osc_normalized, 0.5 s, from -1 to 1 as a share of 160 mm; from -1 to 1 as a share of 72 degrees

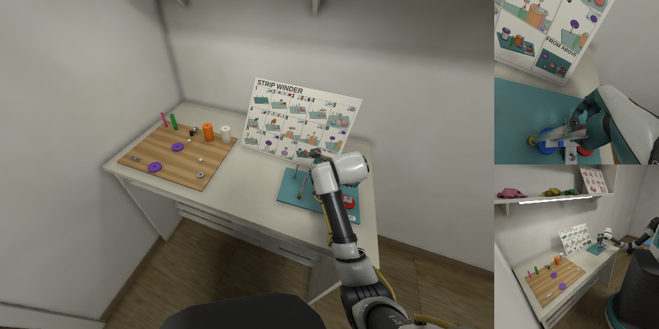R 465 -392 48, 0 0 -100, 62 -78 0, 9, tips 9 30 124, 16 63 125, 7 44 63, -10 42 57, -22 41 51. Base. Head -8 43. Camera 101 -16 598, 68 -10 -72, -14 -99 0

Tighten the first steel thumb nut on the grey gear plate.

[-0.001, -0.001, 0.002, 0.001, -0.002, 0.002, 0.66, -0.080, -0.207, 0.059, -0.016, 0.194, 0.066, 0.000, -0.007, 0.017, 0.001, -0.008, 0.007, -0.004, -0.002, 0.008, -0.001, -0.002, 0.000, 0.000, 0.000]
